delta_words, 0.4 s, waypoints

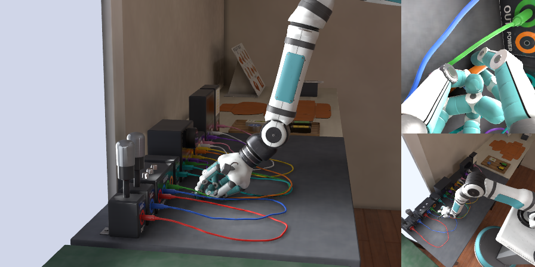R 12 516 1575, -70 71 9, -9 -22 97, 17, tips 0 12 126, 20 -7 148, 12 17 148, 14 -10 106, 21 8 82. Base. Camera 519, 0 21 98, 100 0 0

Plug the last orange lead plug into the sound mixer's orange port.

R right 1 down 2 away 1 tipaway 0 open 3t500516476i482508492m492485495r498492487l498498512
